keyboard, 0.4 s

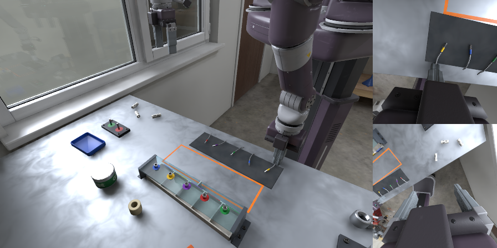R -84 193 751, -1 100 0, -52 0 85, 94. L 267 472 447, 1 100 1, -76 0 65, 0. Camera 484, -3 58 81, 100 4 0

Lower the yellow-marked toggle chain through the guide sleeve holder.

L> a1 r4 s1 z6
